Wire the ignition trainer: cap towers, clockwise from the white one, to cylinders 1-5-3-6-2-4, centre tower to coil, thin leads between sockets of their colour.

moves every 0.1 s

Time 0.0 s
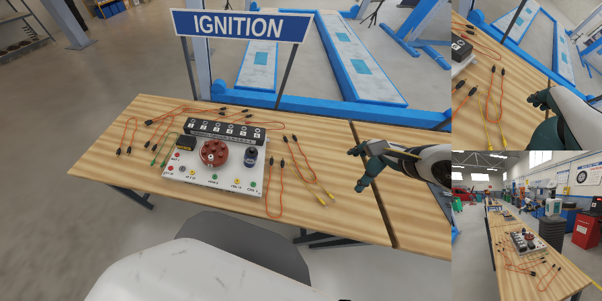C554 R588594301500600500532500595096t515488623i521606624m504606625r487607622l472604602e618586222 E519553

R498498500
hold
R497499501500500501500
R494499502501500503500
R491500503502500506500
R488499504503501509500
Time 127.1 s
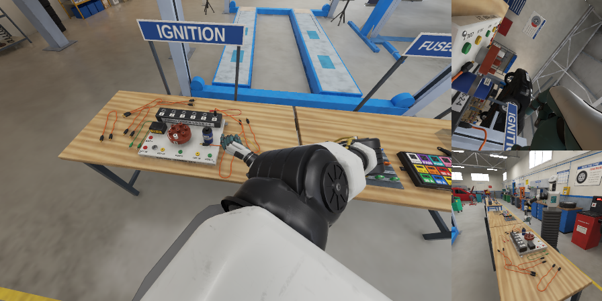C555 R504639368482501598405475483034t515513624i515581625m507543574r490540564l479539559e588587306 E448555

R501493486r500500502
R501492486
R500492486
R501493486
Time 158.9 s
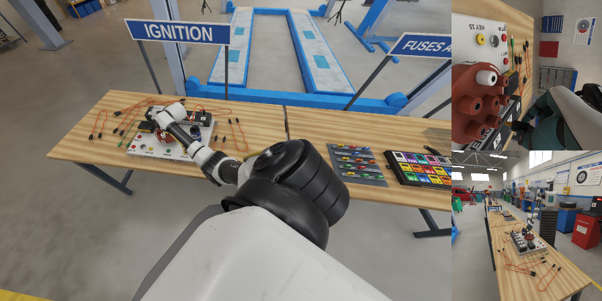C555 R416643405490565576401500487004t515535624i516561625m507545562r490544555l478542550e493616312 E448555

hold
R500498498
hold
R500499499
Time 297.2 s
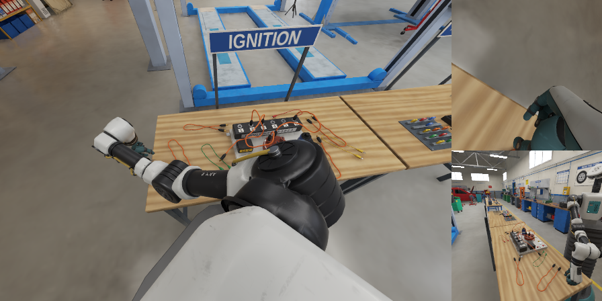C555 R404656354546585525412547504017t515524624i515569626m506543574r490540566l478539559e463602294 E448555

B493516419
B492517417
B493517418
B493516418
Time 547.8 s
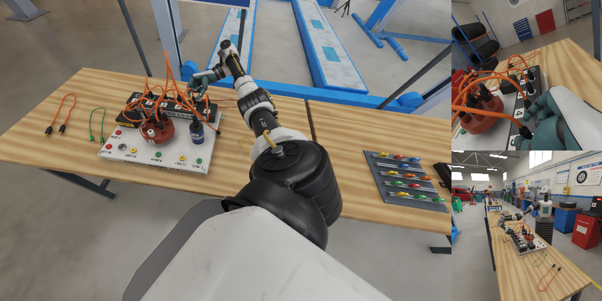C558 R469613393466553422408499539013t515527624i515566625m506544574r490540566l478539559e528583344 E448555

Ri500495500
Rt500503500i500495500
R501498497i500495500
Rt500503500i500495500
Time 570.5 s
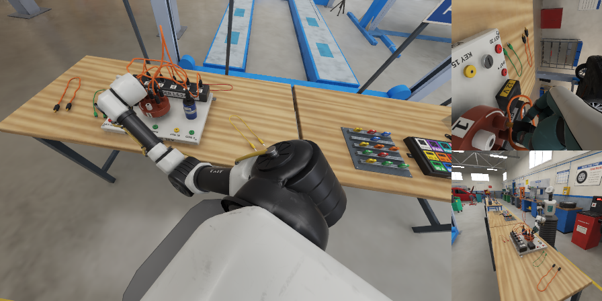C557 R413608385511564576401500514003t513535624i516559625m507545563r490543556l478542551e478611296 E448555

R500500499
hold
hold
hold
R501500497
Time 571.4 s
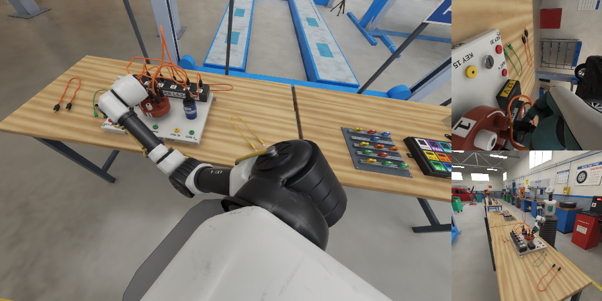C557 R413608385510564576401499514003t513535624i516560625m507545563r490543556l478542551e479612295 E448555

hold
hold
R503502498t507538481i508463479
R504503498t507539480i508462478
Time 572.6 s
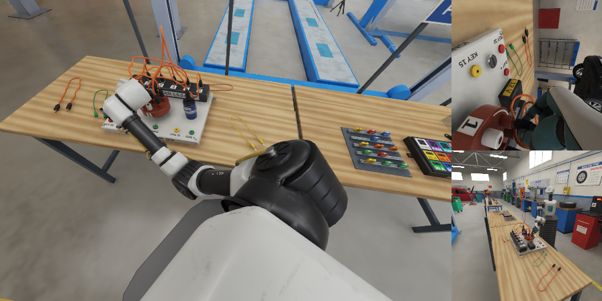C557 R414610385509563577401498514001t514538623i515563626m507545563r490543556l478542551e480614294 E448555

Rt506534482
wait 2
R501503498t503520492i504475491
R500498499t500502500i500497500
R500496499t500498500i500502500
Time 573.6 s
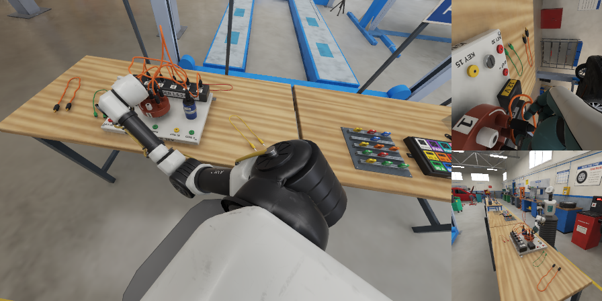C557 R414608385510564576401500514016t514527624i515571625m507544566r490541558l478540553e479612295 E448555

R498491499i500498500m499498508r500500504l501499503
R499492499i500497500m499500506r500500503l500500502
R499492499i500498500m500500502r500500502l500500502
R499494499m500501502r500500502
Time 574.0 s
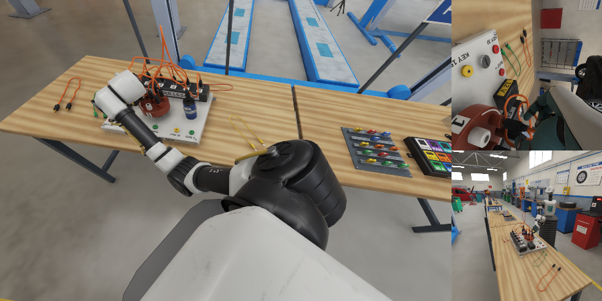C557 R413605385511564576401500514016t514525624i515569625m506543572r490541563l478540557e477611296 E448555

Rr500500502
Rr500500502l500500502
Rm500500501r500500502
Rt501504500i500495500l501499502
hold
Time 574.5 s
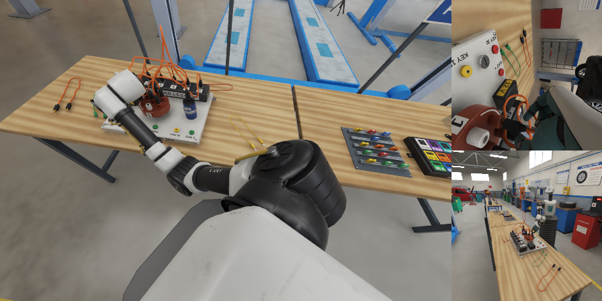C557 R413605385511564576401500514013t515527624i515567625m506543574r490541565l478539559e477610296 E448555

R501498498i500495500
Rt500503501i500495500
Ri501495500
Rt500503500i501495500
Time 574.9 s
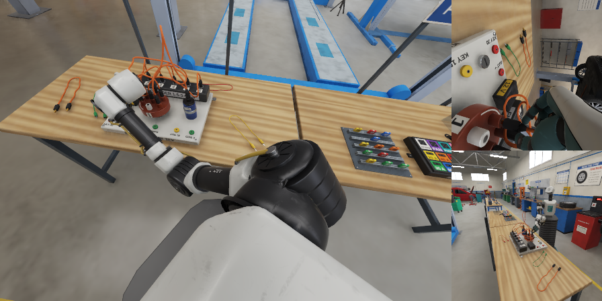C557 R413605385511564576401500514007t515530625i516560626m506543574r490541566l479539560e477611296 E448555

Rt500505500i501495500
Rt500506500i500495500
Ri499500500
Rt500505498i500494498
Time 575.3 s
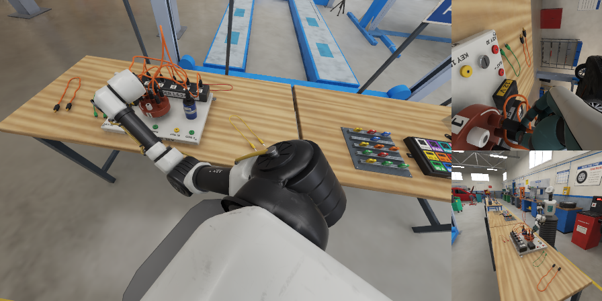C557 R413605385511564576401500514002t515534625i516559626m506543574r490541566l479539560e477611296 E448555

Rt501515494i503483493m500500497r500500498l500501498
Rt503524490i505473488r500500497l501500497
Rt502519493i504479491m500500497
R500499498t501511496i502488495m500500497r500500497l501500497
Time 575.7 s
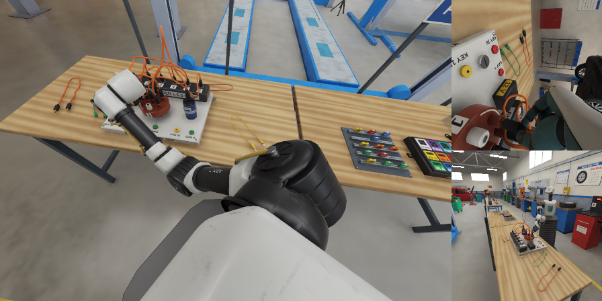C557 R413605385510564576401500514000t515535624i516556625m506544571r490541563l479539557e477611296 E448555

R500500498t501513496i502487495m500500497r500500497
R500501498t501514495i502486494m500500497l500500498
R501503498t502516495i503484494m500500497r500500497l500500498
R501506498t502519493i503481492m500500497l500500498
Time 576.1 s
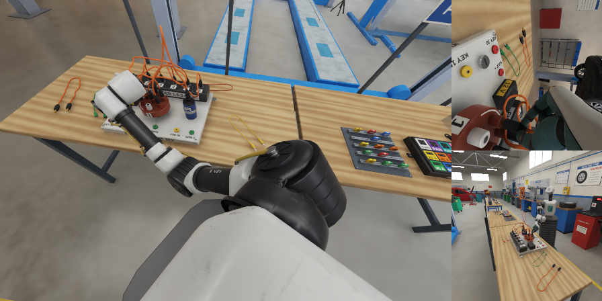C557 R413605385510564576401499514000t515535624i516556625m506544567r490540560l479539554e477611296 E448555

R501508498t503522491i504478490m500500497r500501497l500501498
R501510498t504525489i505474487m500500497l500501498
R502512498t505527487i506471485m500500497r500501498
R502515498t505530486i506469483m500501498r500501498l500501499
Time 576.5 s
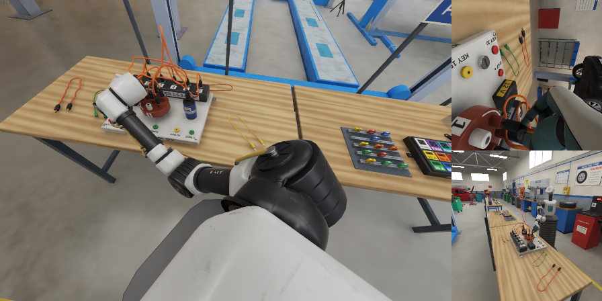C557 R413606385509563577401498514000t514537623i516557625m507544564r490541557l478540552e478612296 E448555

R502517499m500501498l500501499
R502519499r500501499
R502520499r499501499l500501499
hold
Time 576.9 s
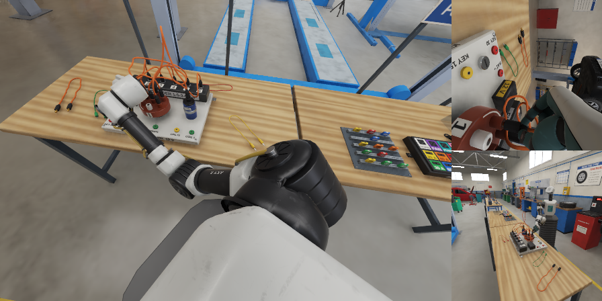C557 R413606385509562578401497514000t513537623i516557625m507545563r490542556l478541551e478612295 E448555

hold
R503520501495500495500
R504521503493500494500
R504523503494500494500
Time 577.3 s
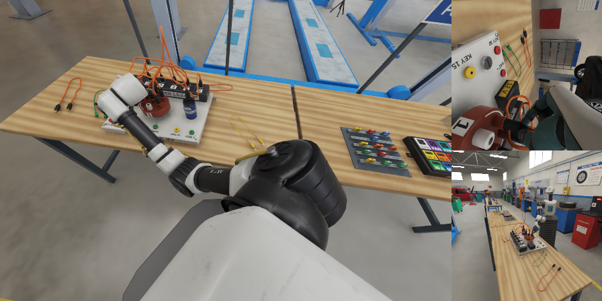C557 R413607385510564576401499514000t513537623i516557625m507545562r489543556l478542551e478612297 E448555

R504521501
hold
hold
R501509500t504521491i505476489
R500499499t501506498i501493498
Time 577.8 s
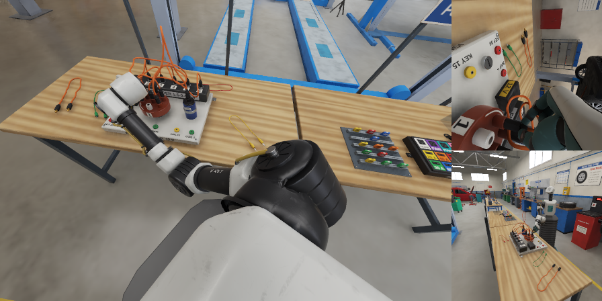C557 R413607385511565575401500514000t513538623i516558625m507545562r489543556l478542551e477611297 E448555

R500497499t500499500i500501500
Rt499497500i499504500
Rt499496500i499506500m500500501
Rt500489500i499511500m500500502r500499502l500499501
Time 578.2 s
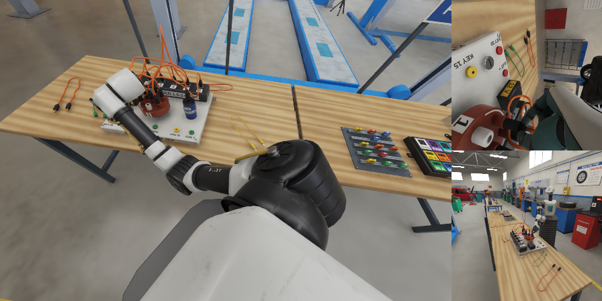C557 R413607384512566574401503514004t513534624i515561626m507545563r489543556l478542551e477610296 E448555

R500498498i500511499m500499507r500498506l501498505
Rt501493501i500506500m500499505r500499505l501498504
R500497498i500501500m500499507r500499507l501498506
R499492493i500498500m500500506
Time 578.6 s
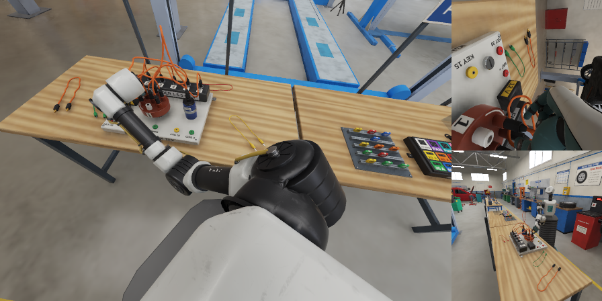C557 R413607384512566574401503514018t514524624i515571625m507544569r490541561l478539555e477610296 E448555

R498486486t501500500i500498500r500499504l501500504
R497481482496499500500r500500502l501500502
R496480482490498500500
R490482483484498500500r500500501l500500501
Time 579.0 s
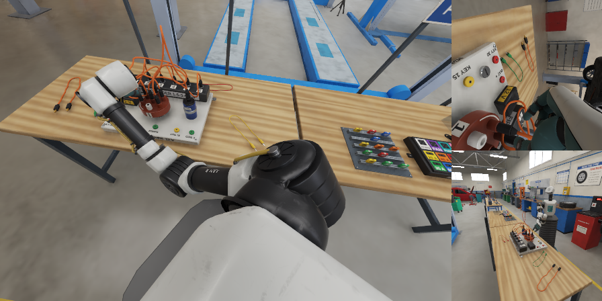C557 R412600378511571570401504512017t515524624i515569625m507544574r490540565l479539559e473607295 E448555

R481487482480497499500
R477490483480497499500
R480492485483498500500
R488495490489499500500
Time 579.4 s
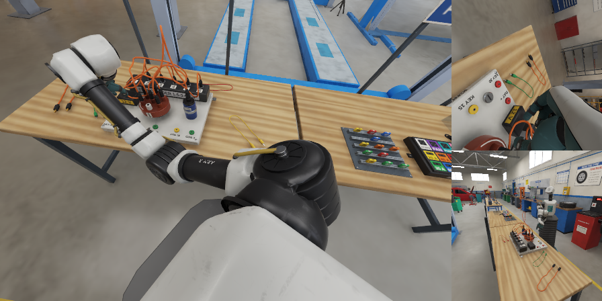C557 R404597370510587548401508507017t515524624i515569625m507544574r490540566l479539560e466596300 E448555

hold
hold
R501498499
hold
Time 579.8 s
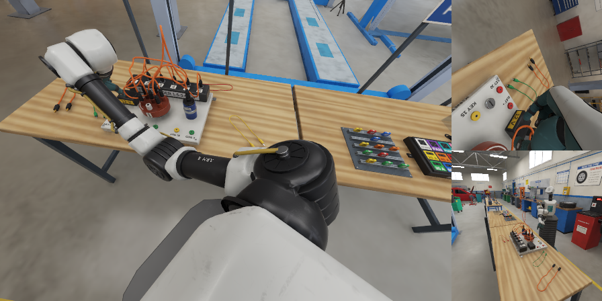C557 R403597369510589545401508506017t515524624i515569625m507544574r490540566l479539560e465595301 E448555

B502500501
B505500502
B510500503
B515501504
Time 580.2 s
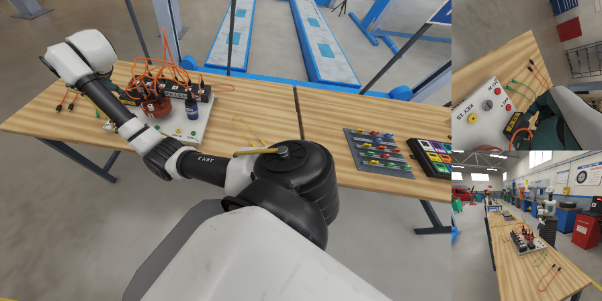C557 R402596370510589545401508506017t515524624i515569625m507544574r490540566l479539560e465595301 E448555

B519501506
B523501508
B528500509
B532501510
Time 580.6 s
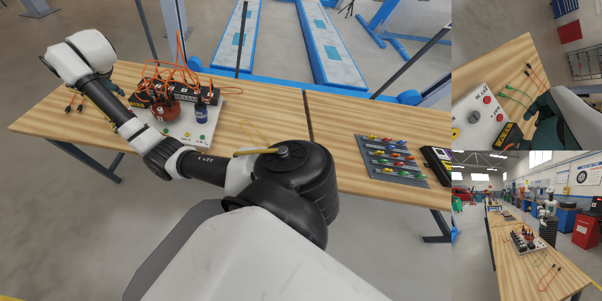C557 R402596370510589545401508506017t515524624i515569625m507544574r490540566l479539560e465594302 E448555

B534501511
B537501512
B540501513
B543502514
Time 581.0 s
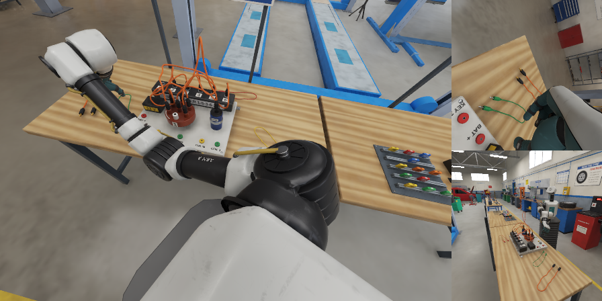C557 R402597370510589545401508506017t515524624i515569625m507544574r490540566l479539560e465594301 E448555

B545502515
B547502515
B548502516
B548501516
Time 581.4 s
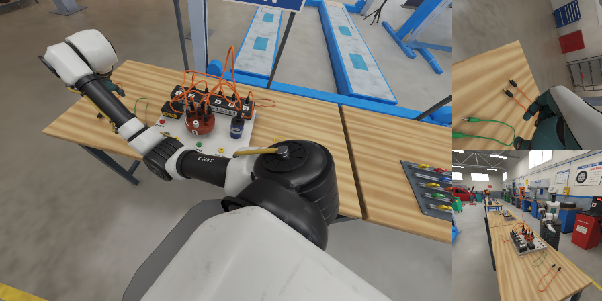C557 R403597369510589545401508506017t515524624i515569625m507544574r490540566l479539560e468594300 E448555

B549501516
B550502516
B548502516
B548502516
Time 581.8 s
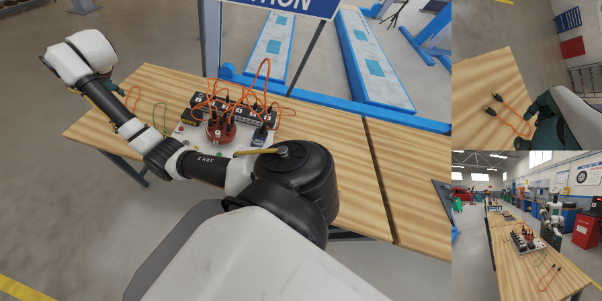C557 R403597369510589545401508506017t515524624i515569625m507544574r490540566l479539560e468595300 E448555

B546502515
B545502514
B543501514
B540501513
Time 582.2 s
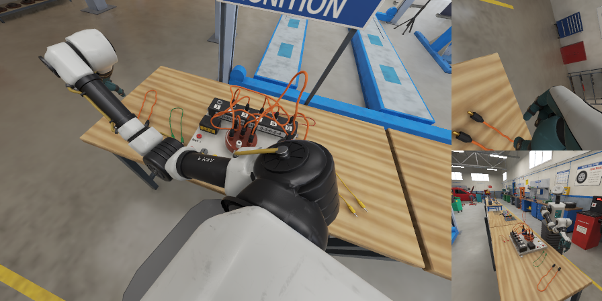C557 R403597369510589545401508506017t515524624i515569625m507544574r490540566l479539560e465595301 E448555

B537501512
B534501511
B530501510
B526501509
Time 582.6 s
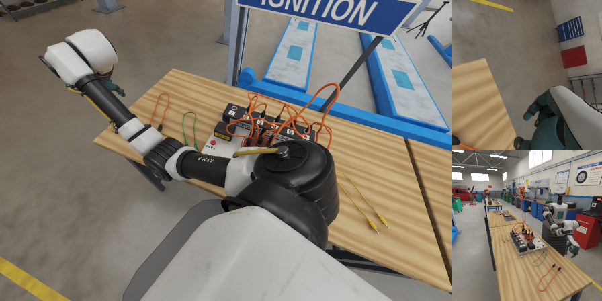C557 R403597369510589545401508506017t515524624i515569625m507544574r490540566l479539560e467595300 E448555

B522501508
B518500506
B514500504
B509500503
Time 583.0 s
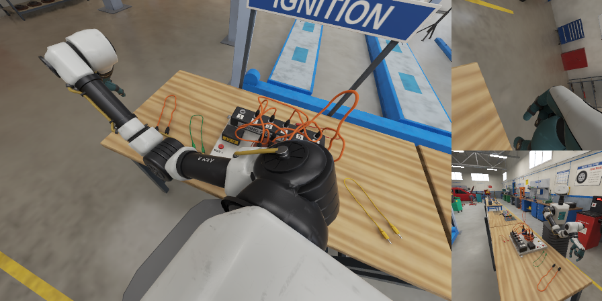C558 R403597369510589545401508506017t515524624i515569625m507544574r490540566l479539560e466595300 E448555

B505500502
hold
hold
hold
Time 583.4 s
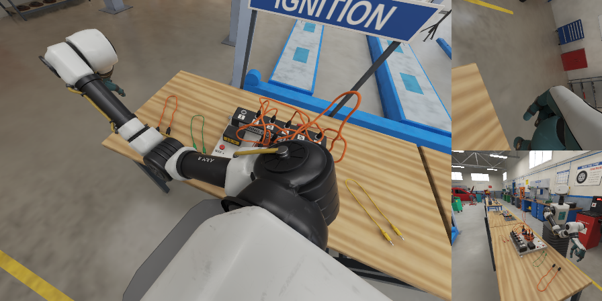C557 R403596369510589545401508506017t515524624i515569625m507544574r490540566l479539560e465595301 E448555

hold
R501500500499500500500
R509505502493500501500
R519511504485500502500
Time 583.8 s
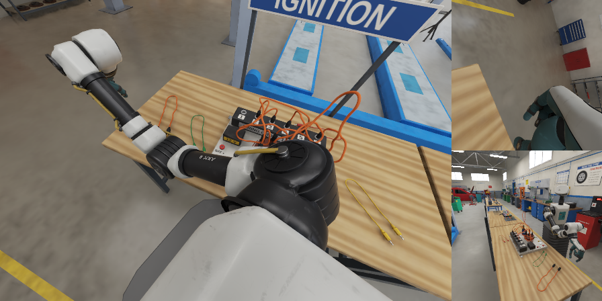C557 R405599370509592538400508505017t515524624i515569625m507544574r490540566l479539560e467595303 E448555

R528517507477500502500
R534520508473499502500
R537523509471499503500
R537525509469500503500
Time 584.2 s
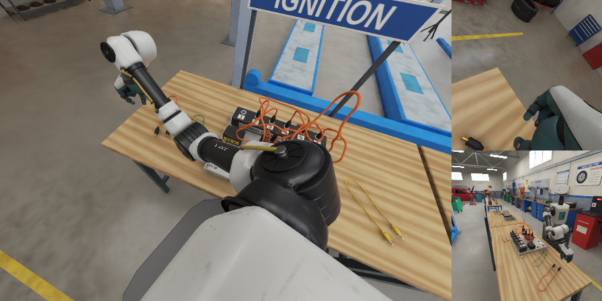C557 R419609372506600501400506502017t515524624i515569625m507544574r490540566l479539560e481597319 E448555

R539527509468500503500
R540528509467500503500
R539528509468500503500
R534527507470500503500
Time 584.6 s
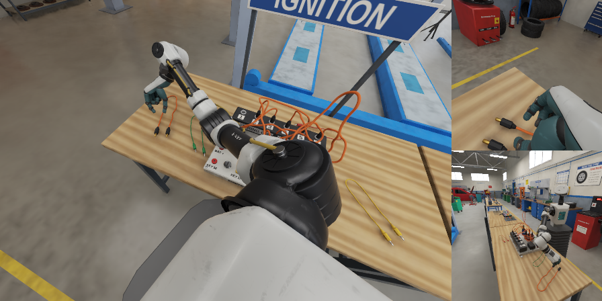C558 R433619375503592460400504499017t515524624i515569625m507544574r490540566l479539560e498595332 E448555

R522526501475500503500
R509524494482500502500
R502520491490500501500
R500516491
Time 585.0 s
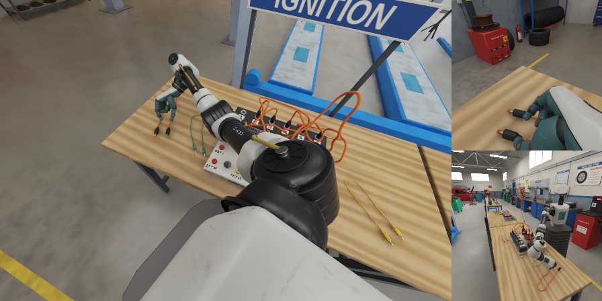C558 R439631373501576435400500499017t515524624i515569625m507544574r490540566l479539560e500590336 E448555

R501509494
hold
hold
R500504494
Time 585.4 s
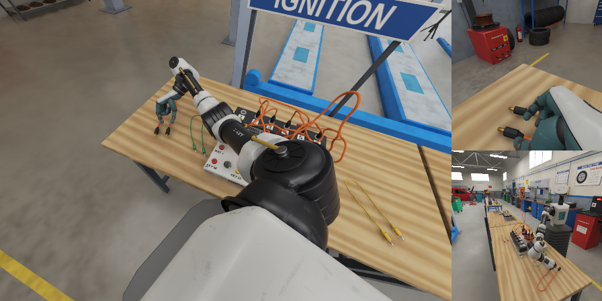C558 R439633372501576436400500499017t515524624i515569625m507544574r490540566l479539560e500591335 E448555

R500511490
R501514488500501500500
R501513489
R501511490
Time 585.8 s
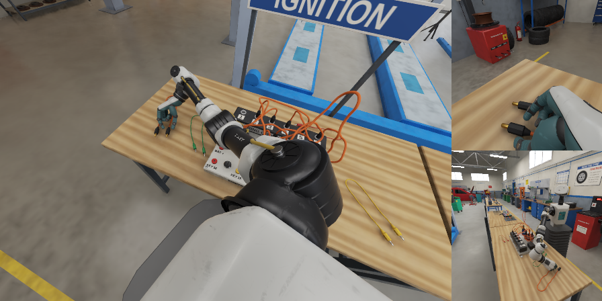C558 R439639368500576435400500500017t515524624i515569625m507544574r490540566l479539560e502597333 E448555

R500508492
R500505494
R500504495
hold
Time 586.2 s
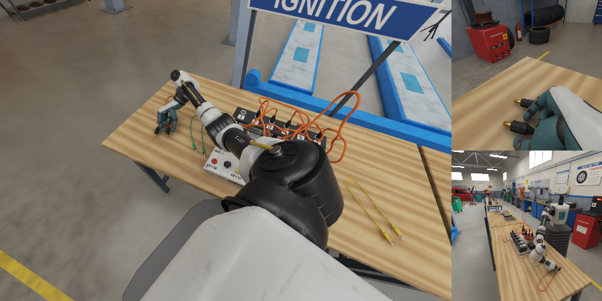C557 R439642367500577436400500500017t516524624i515569625m507544574r490540566l479539560e503599331 E448555

hold
R501500496t499505500i500495500
R501499496
Ri500495500
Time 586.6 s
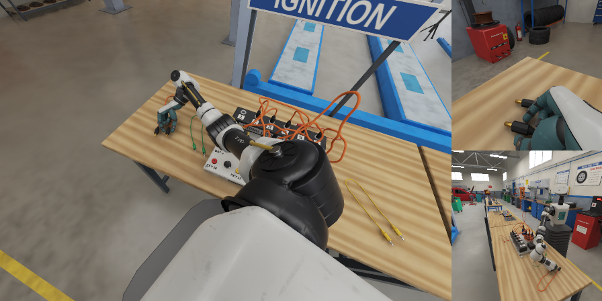C557 R439642366500577436400500500013t516527625i515566626m507544574r490540566l479539560e503599331 E448555

Rt499505500i500495500
Ri500495500
Rt499505500i500495500
Rt499505500i501494500
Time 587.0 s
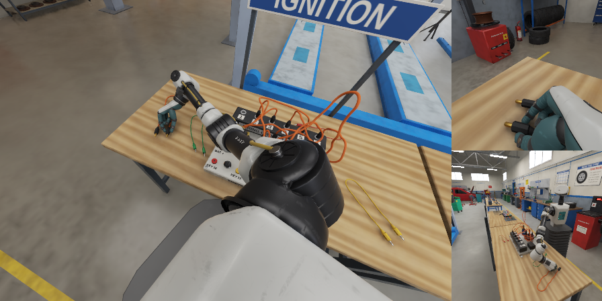C557 R439642366500576436400500500007t516531625i515561626m507544574r490540566l479539560e504599331 E448555

Rt499503500i500499500
Rt500510497i502489497m500500499r500500499l500500499
Rt501520492i503480491m500500497r500500497l501500497
Rt502527488i505473487
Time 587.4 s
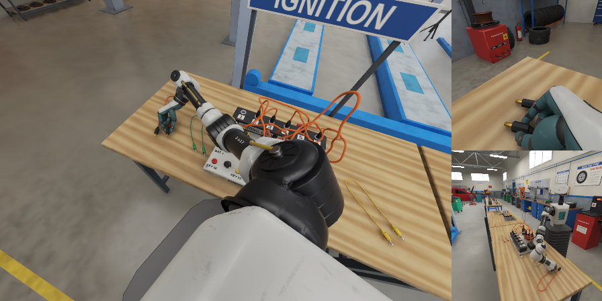C557 R439642366500576436400500500004t516533624i516559625m507544572r490540564l479539558e504599331 E448555

Rm500500497r500500497
Rt502525491i505476490m500500497r500500497l501500497
Rt502527489i505474488m500500497
R500498498m500500497r500500497
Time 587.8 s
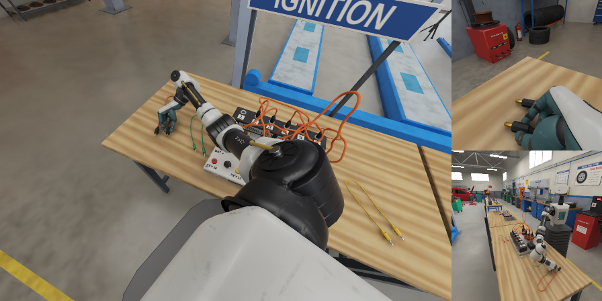C557 R439642366500576436400500500003t516533624i516558625m507544569r490540561l479539555e504599331 E448555

R500493498t502528488i505473487m500500497r500501497l500500498
R500486498t502525490i505476489m500500497l500500498
R501479499502501500500t501517495i503483494m500500497r500501497l500501498
R501476499505502498500t501513496i502487495m500500497l500501498
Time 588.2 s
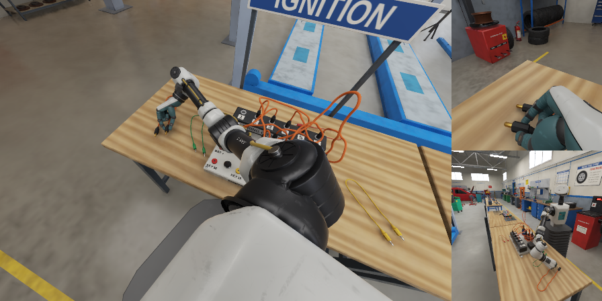C558 R439637366500577436400500500004t516533624i516559625m507544565r490541558l479539553e506600331 E448555

R501475500511504496500r500501498
R500475502516505493500t501515495i502485495m500501498l500501499
R501474509522507490500t501518494i503482493r500501499
R502473515527509489500t502520493i504479492r500501499l500501499
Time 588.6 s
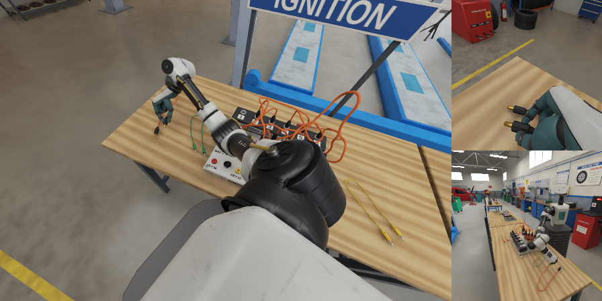C558 R440626370505591460401511511004t516533624i516559626m507545563r490542556l478541551e508604329 E448555

R503473519529510488500t502523491i504476490r500502499
R503474520529510487500t503525490i505474488l500501500
R502474519528509487500t503528488i502472486
R502475518528509488500t505528488i502472486
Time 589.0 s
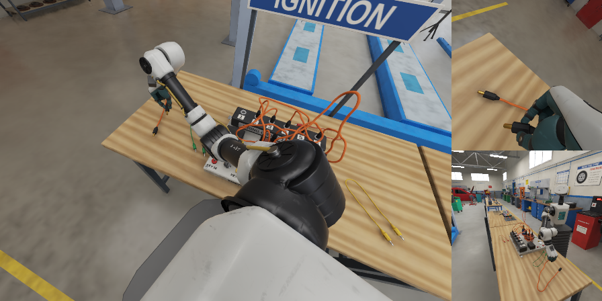C557 R441616381519598498407518532004t514534624i517559626m507545563r490543556l478542551e499605324 E448555

R503477517527509488500
R502478517526508488500
R501482515522506490500
R501486511517505492500
